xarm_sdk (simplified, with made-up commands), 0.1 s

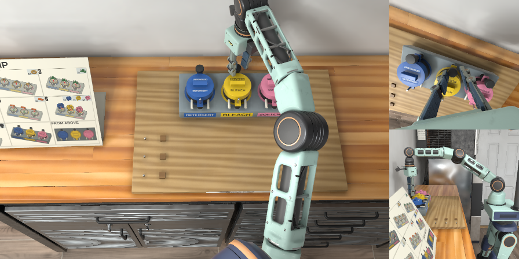R 664 33 131, -1 0 -100, 56 -83 -1, 35. Base. Camera -56 188 1239, 42 -1 -91, -1 -100 1
arm.set_servo_cartesian([663.6, 33.3, 130.7, -179.7, 0.3, 34.0])
arm.set_gripper_position(216)
base.move(0.0, 0.0, 0.0)

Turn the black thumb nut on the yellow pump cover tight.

arm.set_servo_cartesian([663.4, 34.0, 130.9, -179.7, 0.3, 60.5])
